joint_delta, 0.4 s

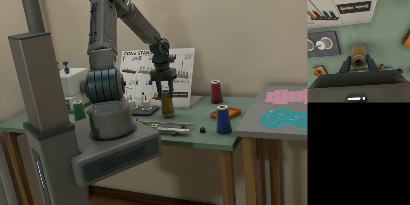R joints -58 38 -32 110 31 40 -22, 463 261 105, 1 0 -100, 50 -87 0, 45. Torso joints 484. Base. Camera -426 -1098 595, 49 82 -30, 83 -55 -13

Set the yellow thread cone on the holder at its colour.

R387454464439442601645491 B500500500
